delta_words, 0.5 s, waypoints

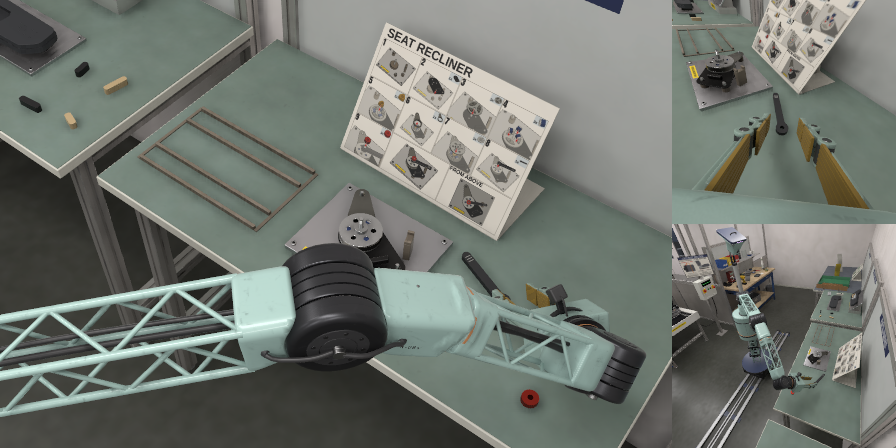R 339 1282 894, -18 60 78, 97 0 23, 55. Base. Camera 2242, 0 77 64, 100 0 0

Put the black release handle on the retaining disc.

R left 9 down 51 away 34 B500500500
